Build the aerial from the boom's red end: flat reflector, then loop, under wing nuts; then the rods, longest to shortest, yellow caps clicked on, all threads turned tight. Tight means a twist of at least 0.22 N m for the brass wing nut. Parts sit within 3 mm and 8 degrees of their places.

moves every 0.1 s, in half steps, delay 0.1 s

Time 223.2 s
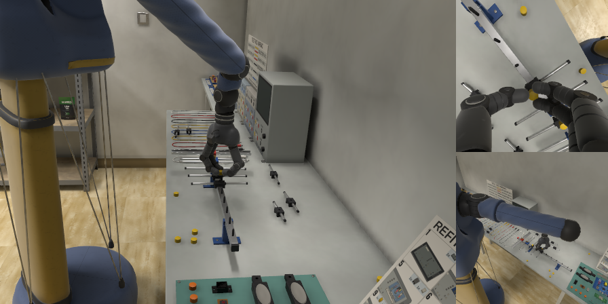C521 R504637557500600499416501554004t500484658i515509660m485513660e449489486

R497500501
R496504500
R496506500
R497508501
R497508501
R497508501
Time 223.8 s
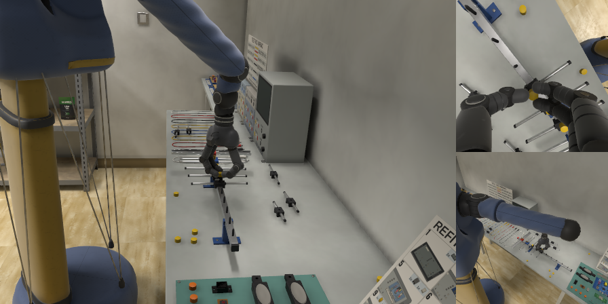C521 R503639557500600499416501554004t500484658i515509660m485513660e449489487

R497506501
R497506501
R497506501
R497508501
R499508502
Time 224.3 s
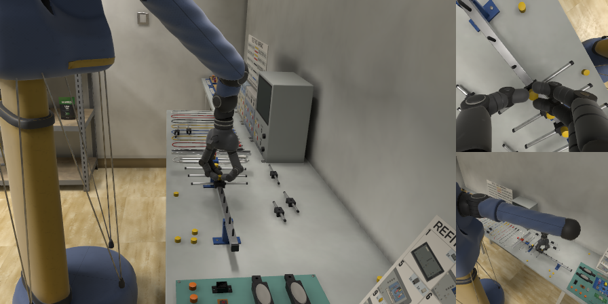C521 R503642557500600499416501554004t500484658i515509660m485513660e451490487

R499506502
R497506501
R497508501
R498508499
R497494501
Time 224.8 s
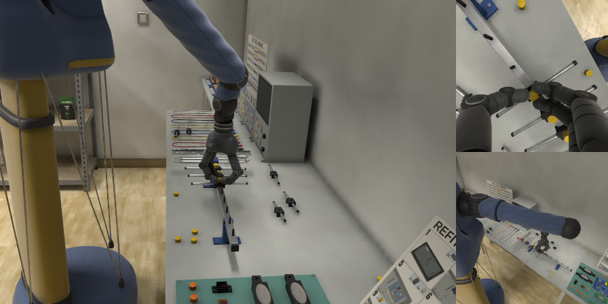C521 R503644557500600499416501554004t500484658i515509660m485512660e453490488

hold
hold
hold
hold
hold
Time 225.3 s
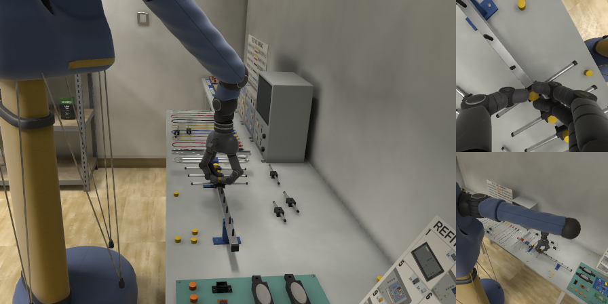C521 R503644557500600499416501554004t500484658i515509660m485512660e453490488

Rt500502499m500497499
Rt500501500i500499500m500499500
R497498501t500499500i500501500m500501500
Rt500497500i500503500m500503500
Rt500496500i500504500m500504500
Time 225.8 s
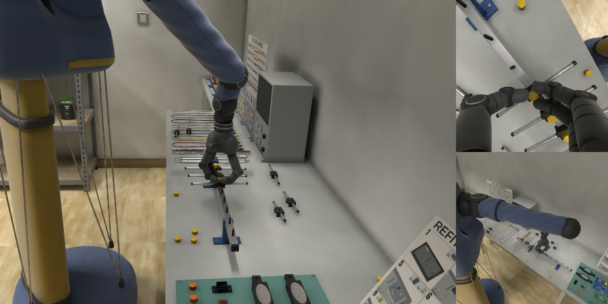C521 R503644557500600499416501554005t500483659i515509660m485513660e453489488

R497496501t500494500i500510500m500506500
R497484503t500496500i500511500m500507500
R495474502t500499500i500507500m500504500
R492474503
R491478507
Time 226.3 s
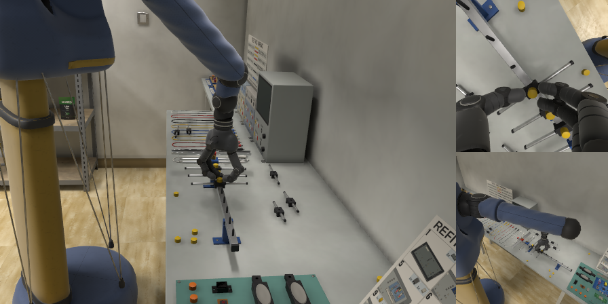C521 R503641557500600499416501554020t500477658i515520660m485521660e451489487

R483488510
R478498512
R483504510e502506501
R491508505e502510501
R495514502
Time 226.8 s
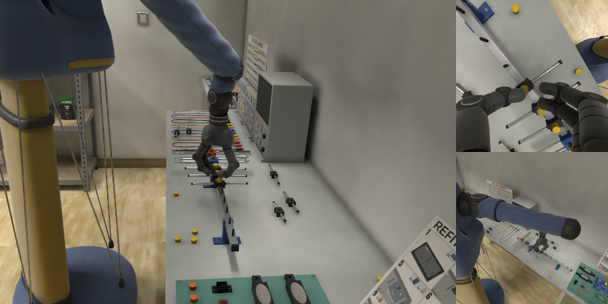C521 R499640559500600499416501554020t500478659i515521660m485521660e450488487

R497516501
R497514501
R497516501t500498503
Rt500497504
Rt500497505
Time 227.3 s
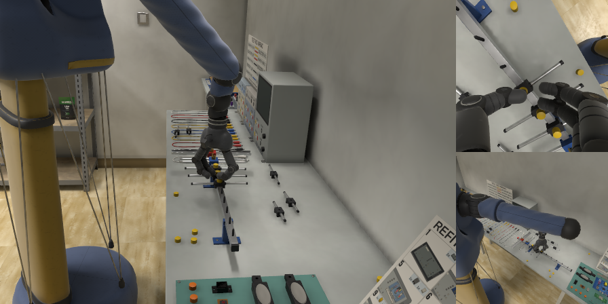C521 R499642559501600499416502554018t500480655i515521660m485521660e452489488

Rt500496506
Rt500496507
Rt500496508
R495504502t500495508
R495496502t500495508
R497480501503498503500t500494507
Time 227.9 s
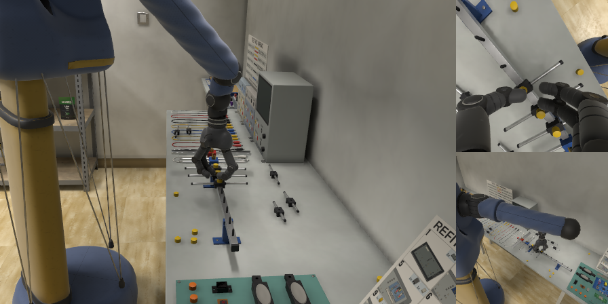C521 R499641559501600499416502554019t500479658i515521660m485521660e451489487

R498464499
R497462501t500499500e479500489
R497470503t500503496e486504492
R497482501t500503495e493500497
Re502498501
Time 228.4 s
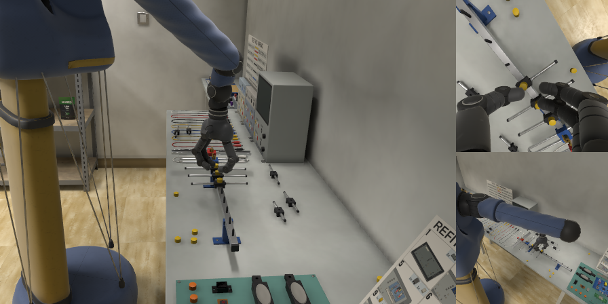C521 R498634559500600500416500554021t500477661i515521660m485521660e446488485

hold
hold
hold
Rt500492507i500508507m500508507
Rt500472518i500529518m500529518
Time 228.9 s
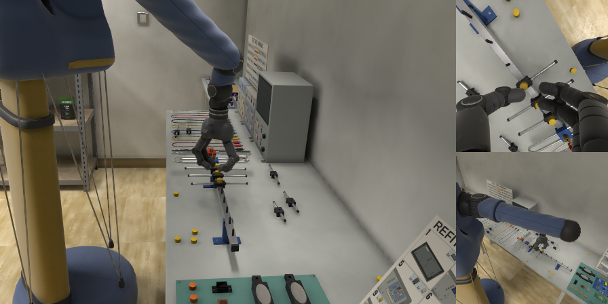C521 R499634559500600500416500554021t500477659i515521660m485521660e446488485

Rt500453520i500547519m500547519
Rt500443509i500553510m500553510
Rt500461500m500536501
Rt500479496i500518498m500518498
Rt500492498i500511498m500511498
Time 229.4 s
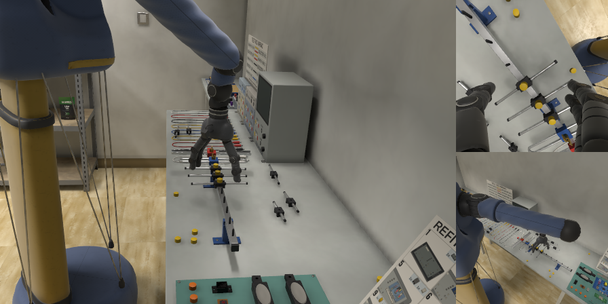C521 R499634559500600500416500554146t500413678i515582680m485582680e446488485

Rt500496499
Rm500504499
R499496502t500505500i500496500m500496500
R500486504t500513500i500488500m500488500
R503474508500498500500t500512500
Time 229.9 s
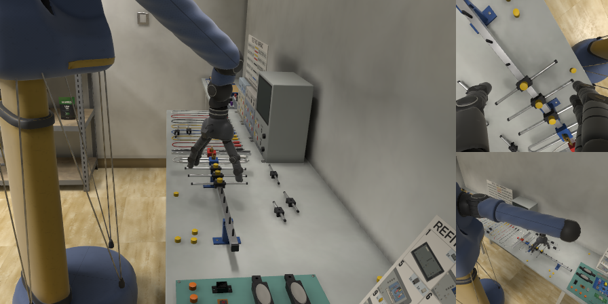C521 R499634559500600500416500554152t500412677i515587679m485587679e446488485

R518472525500494500500t500510499i500490499m500490499
R538476544500488500500t500507499i500490499m500490499e548510520
R555488561498482499500t500506500i500489500m500490500e575518533
R566500575500478500500t500506500i500488500m500489500e594516545
R571510579500474500500t500506500i500488500m500488500e600516556
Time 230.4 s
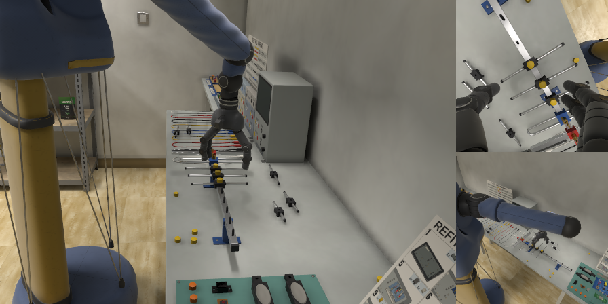C521 R511629572500600500409500542116t500428677i515567678m485567678e460490492

R573512580500474500500t500507500i500488500m500489500e602514563
R571512579500476500500t500508500i500488500m500488500e597514568
R569512578500476500500t500508500i500488500m500488500e590514570
R569512580499476497500t500509500i500488500m500488500
R569512578499476497500t500509500i500488500m500488500
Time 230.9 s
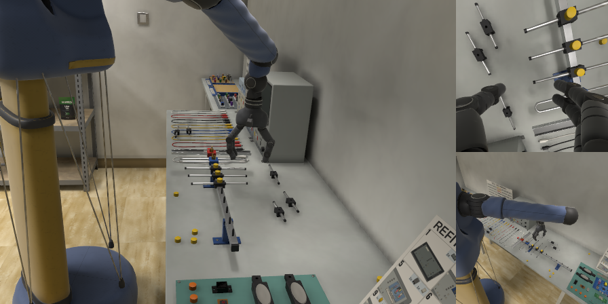C521 R529633592499600500402499521089t500438677i515550678m485551678e482493507

R571514579501474498500t500509500i500488500m500488500
R569516578501474498500t500509500i500488500m500488500
R568522576501476498500t500512500i500488500m500488500
R565530574501478498500t500512500i500489500m500488500e565514585
R550546557501484498500t500512500i500495500m500494500e554516579
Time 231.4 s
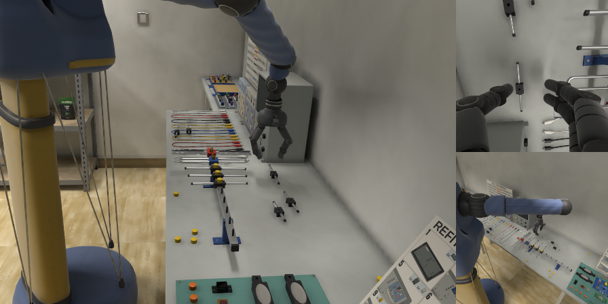C521 R549639614499600500400499497055t500454677i515532678m485532678e504497529

R536558543501488498500t500512500i500496500m500495500e545520570
R518554520t500512500m500498500
R504536506t500502499i500496499m500496499
R496518498t500508498i500492498m500492498
Rt500502500i500499500m500499500
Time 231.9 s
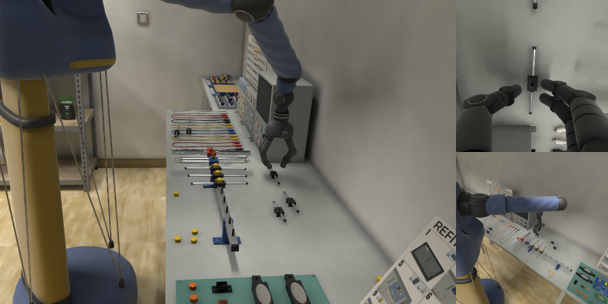C521 R557652622499600500401499490034t500468676i515525678m485525678e514501545

Rt500509499i500496499m500496499
Rt500501501i500504501m500504501
R497498501
R498506499
R498514499
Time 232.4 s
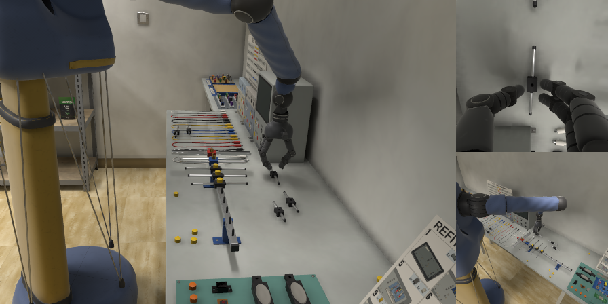C521 R557653622500600500400500490028t500473676i515525678m485525678e514502545

R498526499
R496532498
R496526498
R497516501
hold
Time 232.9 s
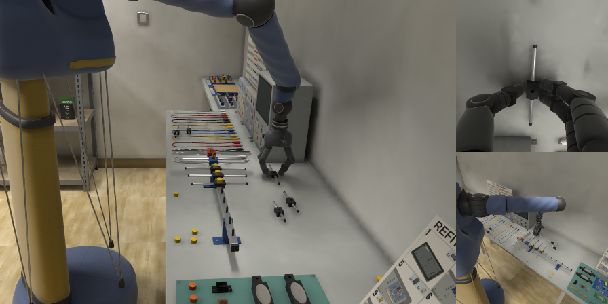C521 R557660622500600500400500490029t500473676i515526678m485526678e515504548

hold
hold
hold
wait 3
R496496498t500505500i500495500m500495500
hold
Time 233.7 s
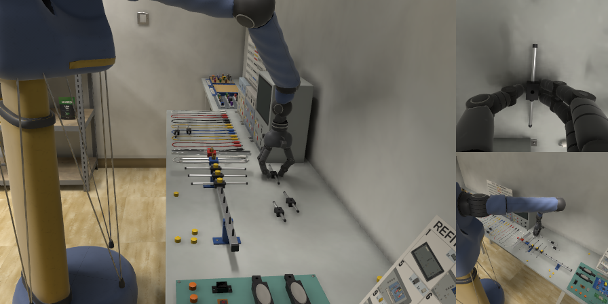C521 R557661622500600500400500490029t500473676i515525678m485525678e515505548

Rt500505500i500495500m500495500
R498496499t500505500i500495500m500495500
Rt500504499i500497499m500497499
R498494499t500513495i500490496m500490496
R497482501t500522490i500484493m500483493
R496464500500504500500t500524489i500482493m500481493
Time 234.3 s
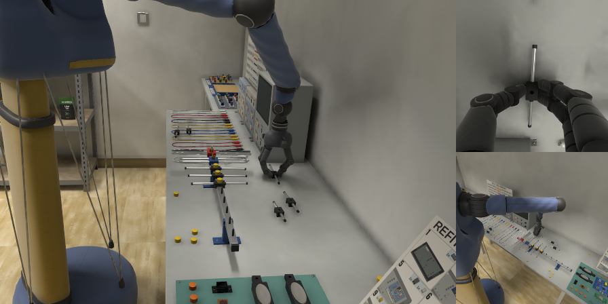C521 R557660621500600500400500490018t500479676i515520678m485520678e515505548

R490440492498516499500t500524489i500481493m500481493
R481420479498530499500
R467414454500544500500
R452422428500552500500
R441442413500556500500
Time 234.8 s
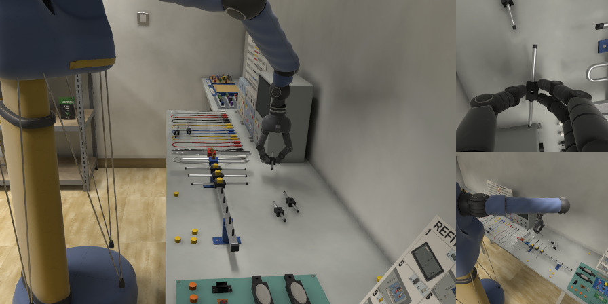C521 R552642614501600500401501517017t500480676i515520678m485520678e508499535

R434464404499558502500
R432476398499558502500
R432480398499556502500
R430482398499556502500e407484421
R430480398499558502500e402486423
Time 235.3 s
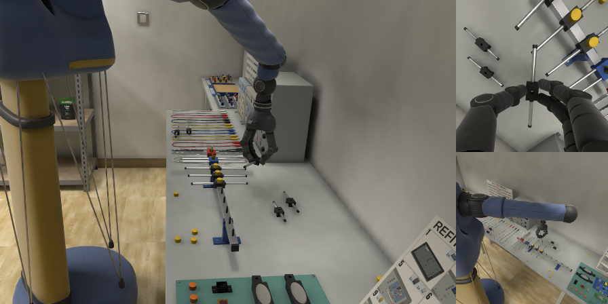C521 R534634587501600500424501566017t500480676i515520678m485520678e486493510

R430480398500558500500e397486425
R430482398500556500500e398482432
R430482398499554502500e393486439
R433484401499550502500e395488446
R434494404499540502500e399486456
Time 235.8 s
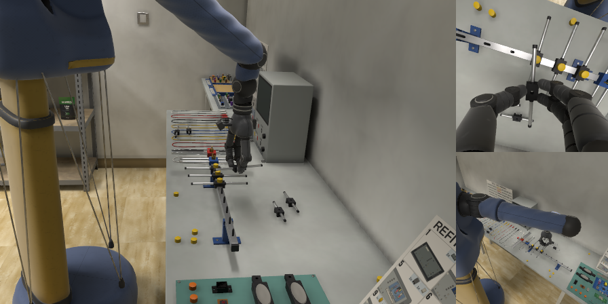C521 R515630558500600500469500595017t500480676i515520678m485520678e456489490

R441506413498526499500e415486465
R463522444498514499500e453500483
R482530475
R495522496
R501504503
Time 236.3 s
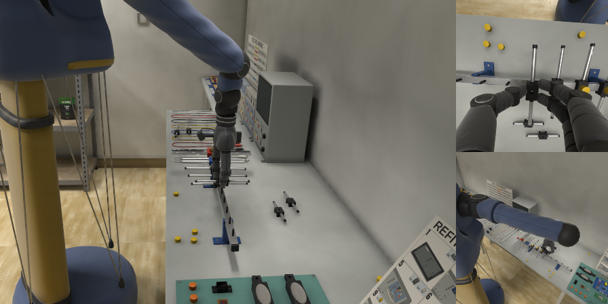C521 R504635542500600500487500599017t500480676i515520678m485520678e438487482

hold
hold
hold
hold
hold
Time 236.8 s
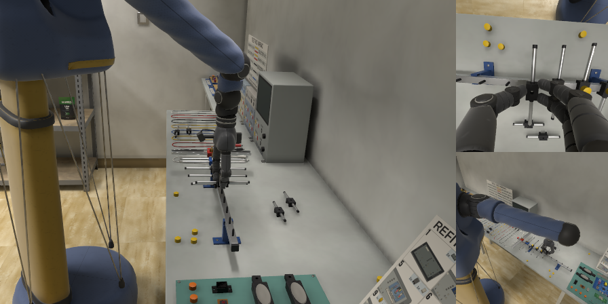C521 R505635542500600499486501599017t500480676i515520678m485520678e438487482

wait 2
R498500504500502500500
R496504505500504500500
R496506505500504500500
R497508503
R497508501
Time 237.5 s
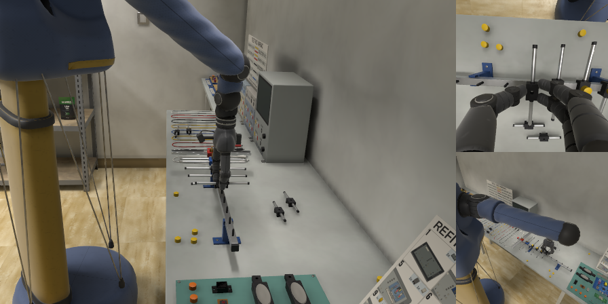C521 R504636542500600499489501599017t500480676i515520678m485520678e439487483

R497508501
R498508504
R498508504
R497508501
R497506501
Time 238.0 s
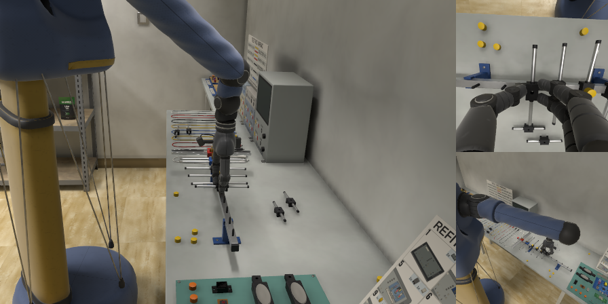C521 R504639543500600499489501599017t500480676i515520678m485520678e441487483

R497506501
R499508502
R499506502
R497502501
hold
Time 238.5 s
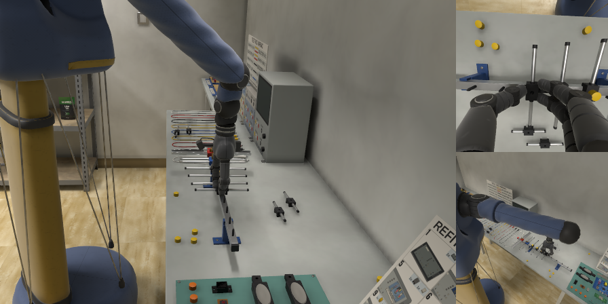C521 R504642542500600499489501599017t500480676i515520678m485520678e443488484

hold
R499498502t500520491i500484494m500484494
R499500502t500509497i500493498m500493498
Rt500499500i500501500m500501500
Rt500498500i500502500m500502500
Rt500498500i500503500m500503500
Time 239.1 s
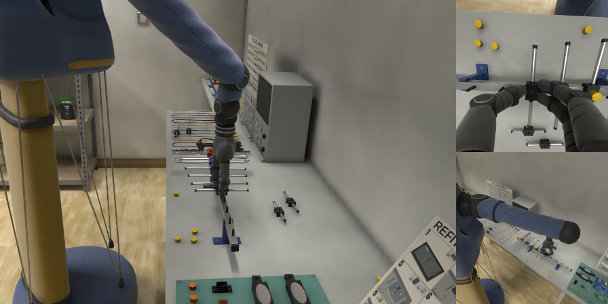C521 R504642543500600500489500599020t500478676i515521678m485521678e443488484

R497496501t500497500i500504500m500504500
R497482501t500495500i500504500m500506500e489506495
R497466507t500495500
R491450527500498500500t500497500i500502500
R483442551500494500500
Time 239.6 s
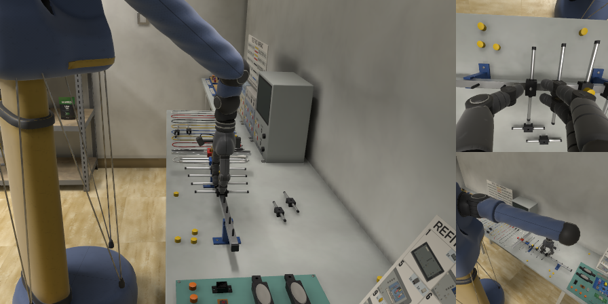C521 R504638544500600500489500599031t500472676i515526678m485527678e440488483

R475456581500490500500e523502507
R470476604500486500500e548510520
R470490615500480500500e570512529
R465500616499476502500e584518539
R467502616502472501500e592512544
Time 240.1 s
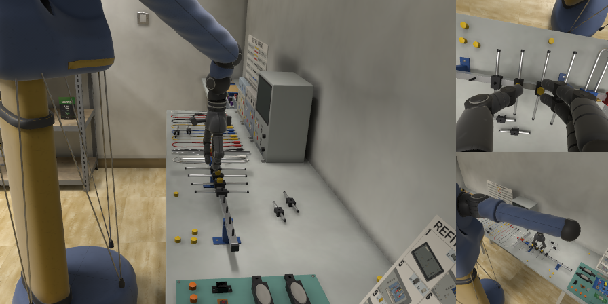C521 R497630569501600499475501597033t500472676i515527678m485527678e449488486

R465506616502470501500e597514553
R464502615502470501500e602516563
R464502615499470502500e610520575
R463504610499470502500e607526583
R465502616502468501500
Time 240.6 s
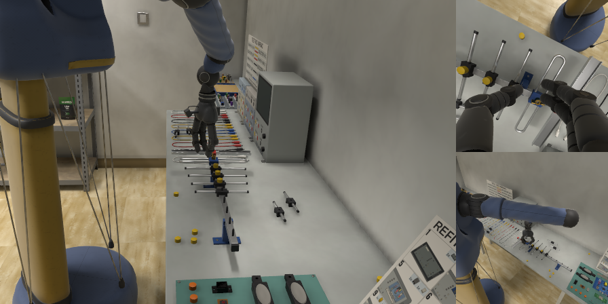C521 R488631599500600500450501586033t500471676i515527678m485527678e477493503

R463506610502470501500
R466502603500472500500
R467502601500472500500
R466502603502472501500
R466504603502472501500
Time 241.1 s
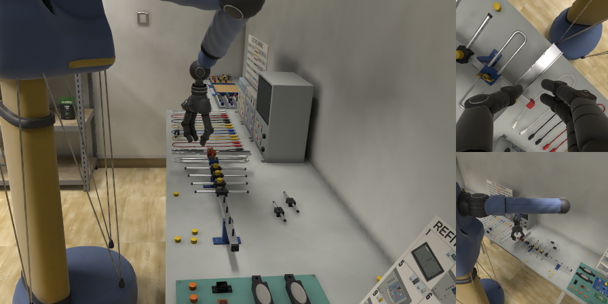C521 R479633630501600500427501568033t500471676i515527678m485527678e508499535

R467504601500474500500e567520631
R467502606500472500500e561516640
R467502606500472500500e549520633
R466502603499472502500e538520628
R466502605502472501500e528514631
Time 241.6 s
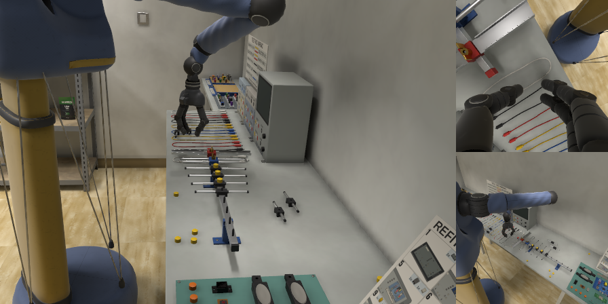C521 R471635659500600500412500547033t500471676i515527678m485527678e526506575

R465502607502472501500
R464504608500470500500
R464504613500470500500
R464502613502470501500e497508628
R464504613502472501500
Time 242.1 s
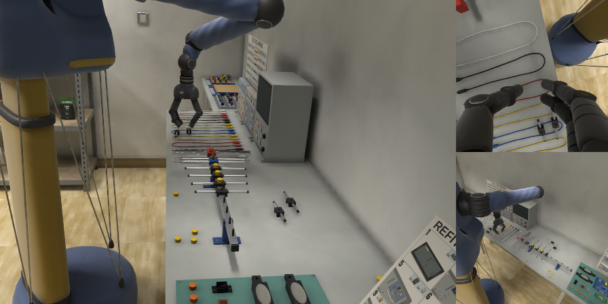C521 R461636689500600499402500520033t500472676i515527678m485527678e532510616

R464504613501476498500
R464504613501478498500
R463508610502484501500e474510606
R465518607502488501500e470514598
R469536596e468530582
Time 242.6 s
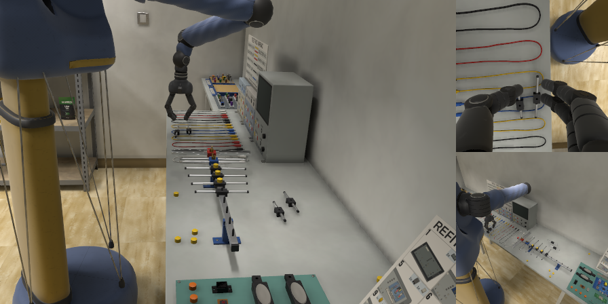C521 R452639721500600499400500500033t500471676i515527678m485527678e527513652

R475554576e468544562
R485554541503500499500
R495546513
R500524500
R499506497
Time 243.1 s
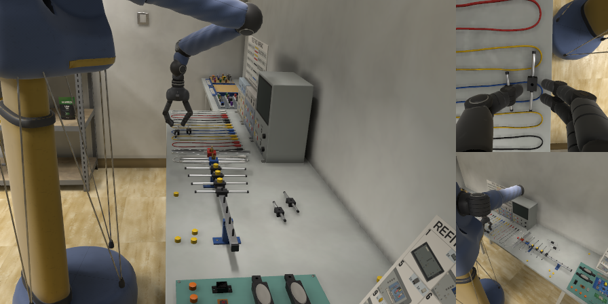C521 R448652735500600500400500498033t500471676i515527678m485527678e519522667

hold
hold
hold
hold
R496498498
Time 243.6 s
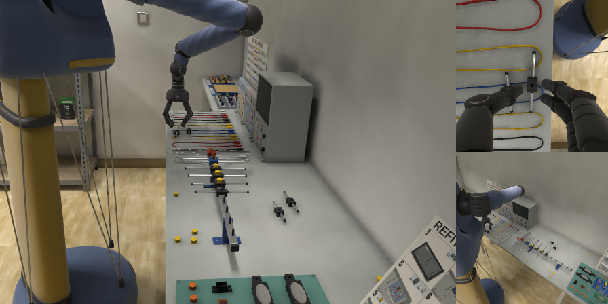C521 R448652735500600500400500498033t500471676i515527678m485527678e519523667

hold
R496498498
hold
hold
R498506499500498500500
R499516502
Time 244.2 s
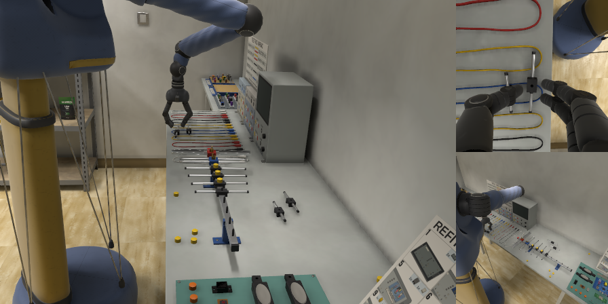C521 R448652735500600500400500498033t500471676i515527678m485527678e519523667

R499528502
R497534501
R496528498
R496518498
hold
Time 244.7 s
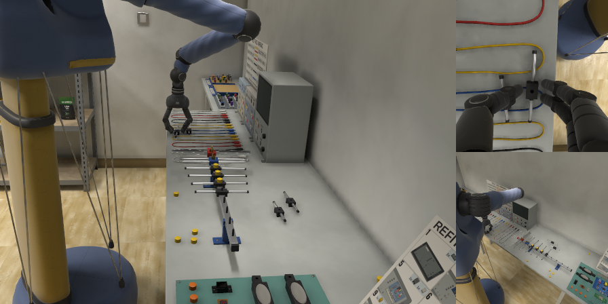C521 R448660735500600500400500497033t500471676i515527678m485527678e518528666

hold
hold
R499498502t500504500i500495500m500496500
R498498504
Rt500504500i500495500
Rt500504500i500495500m500496500
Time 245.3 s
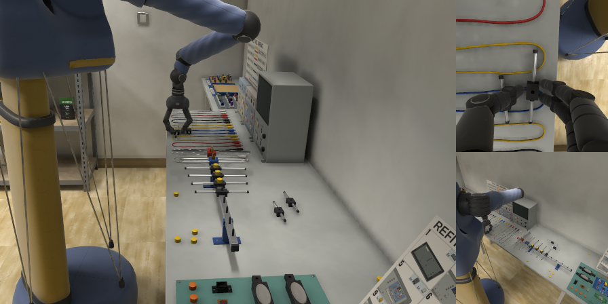C521 R448661735500600500400500497027t500474676i515524678m485525678e518529666

Rt500504500i500495500
R496496498t500504500i500495500m500496500
R498482495t500501500i500499500m500501500
R502466486t500509496i500493497m500494498e510474491
R509458463t500519492i500486494m500487495
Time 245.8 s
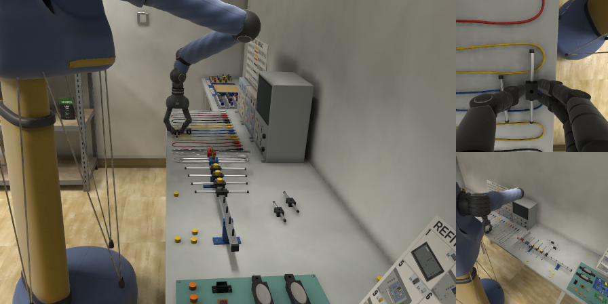C521 R448659734500600500400500497021t500477677i515520679m485522678e518528666

R516456435498504499500t500524489i500480492m500481493
R523460408498508499500
R527466392500512500500i500480492
R529474387500518500500e533476384
R529476387498522499500
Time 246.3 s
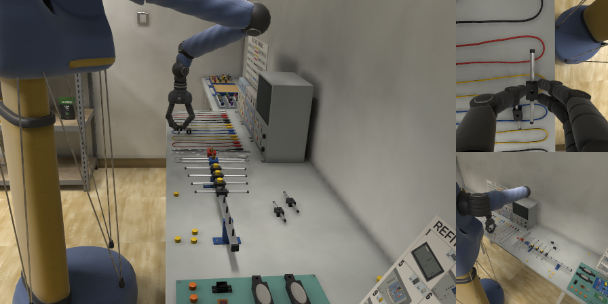C521 R455648711500600501400500505017t500479676i515519678m485521677e528519641

R529476388497524501500
R529476387497528501500
R530476385498528499500e508474359
R530476385498528499500e499472355
R529478388498528499500e491474347
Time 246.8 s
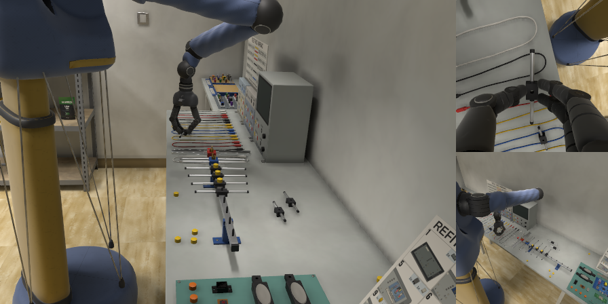C521 R463643683500600500404500527017t500479676i515519678m485521677e531514612

R528478390498528499500e481474347
R526478396498526499500e473472350
R524478400498526499500e465470349
R525480402498526499500e455470352
R526480405500524500500e442468353
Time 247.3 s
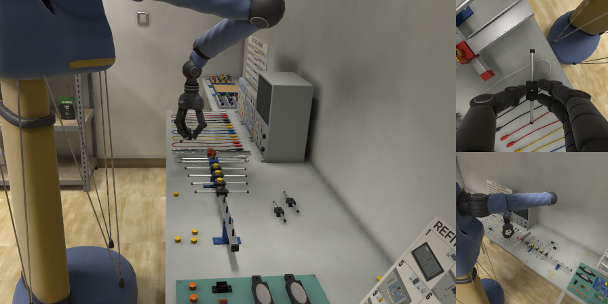C521 R471637652500600500414500551017t500479676i515519678m485521677e525507571

R524480406500524500500
R522480405498524499500
R524480404498524499500
R526480405498524499500
R525478407498524499500
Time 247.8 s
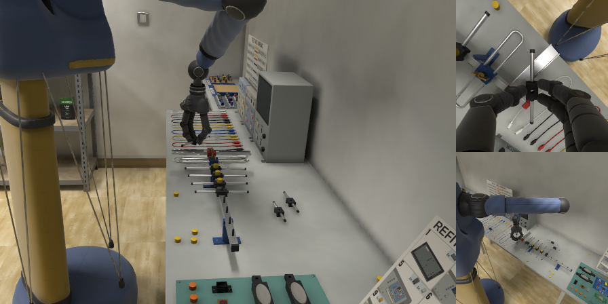C521 R479633626500600500428500569017t500479676i515519678m485521677e506499533

R524478404500524500500
R524480404500524500500
R525480402498524499500
R527478397498526499500e378486409
R529476393498528499500e373492415
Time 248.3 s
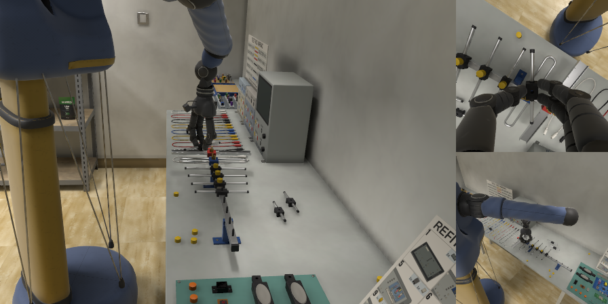C521 R486627599500600500446500584017t500479676i515519678m485521677e477492503

R528476390499528497500
R529478387498528499500
R531476387498528499500e394488452
R530476389498526499500
R531478387498522499500e410488472
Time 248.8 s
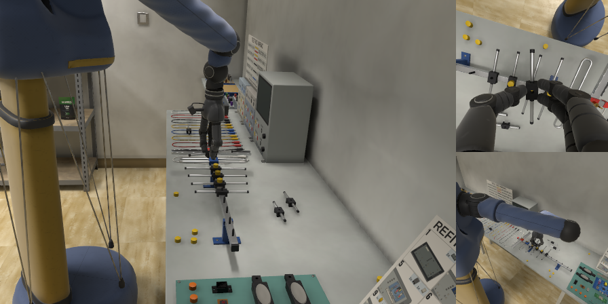C521 R495621567499600500470500595017t500479676i515519678m485521677e444489484

R532480386498518499500e424492475
R532492386498514499500e438496483
R531512394498510499500e463490489
R523548417498504499500
R517572444e516516502
